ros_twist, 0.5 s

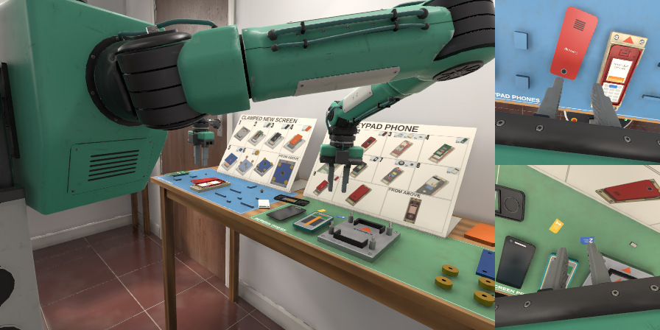R 588 -351 82, -1 0 -100, 40 -92 0, 26. L 575 181 86, -1 0 -100, -18 -98 1, 38. Base. Camera -192 -579 305, 80 56 -21, 58 -82 3

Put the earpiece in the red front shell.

right_twist: {linear: {x: 0.011, y: -0.047, z: -0.002}, angular: {x: 0.00, y: 0.00, z: 1.46}}
right_gripper: {position: 0.026}
left_twist: {linear: {x: 0.010, y: 0.251, z: 0.004}, angular: {x: 0.00, y: 0.00, z: 0.00}}
left_gripper: {position: 0.038}
cmd_vel: {linear: {x: 0.000, y: 0.000}, angular: {z: 0.000}}
